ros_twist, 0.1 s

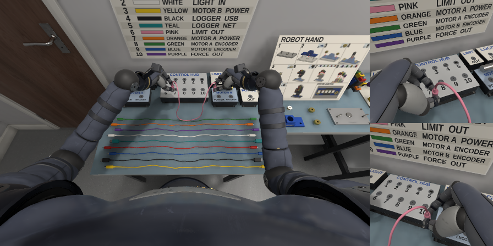R 549 -137 154, 1 57 -82, 100 0 1, 1, tips 15 36 124, 16 58 125, 7 45 62, -10 42 56, -22 41 51. L 549 58 154, 0 -57 -82, -100 0 0, 2, tips 14 -35 124, 16 -58 126, 7 -45 64, -10 -43 56, -22 -42 51. Base. Head 0 63. Camera 113 0 666, 45 0 -89, 0 -100 0

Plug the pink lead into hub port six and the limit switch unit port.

right_twist: {linear: {x: 0.031, y: -0.004, z: 0.004}, angular: {x: 0.00, y: 0.00, z: 0.00}}
right_gripper: {position: 0.000}
right_thumb: {thumb_x: 0.000, thumb_y: 0.000, thumb_z: 0.000}
right_index: {index_x: 0.000, index_y: 0.000, index_z: 0.000}
right_middle: {middle_x: 0.000, middle_y: 0.000, middle_z: 0.000}
right_ring: {ring_x: 0.000, ring_y: 0.000, ring_z: 0.000}
right_little: {little_x: 0.000, little_y: 0.000, little_z: 0.000}
left_twist: {linear: {x: 0.022, y: 0.010, z: -0.002}, angular: {x: 0.00, y: 0.00, z: 0.00}}
left_gripper: {position: 0.000}
left_thumb: {thumb_x: 0.000, thumb_y: 0.000, thumb_z: 0.000}
left_index: {index_x: 0.000, index_y: 0.000, index_z: 0.000}
left_middle: {middle_x: 0.000, middle_y: 0.000, middle_z: 0.000}
left_ring: {ring_x: 0.000, ring_y: 0.000, ring_z: 0.000}
left_little: {little_x: 0.000, little_y: 0.000, little_z: 0.000}
cmd_vel: {linear: {x: 0.000, y: 0.000}, angular: {z: 0.00}}
head: {pan: 0.00, tilt: 0.00}
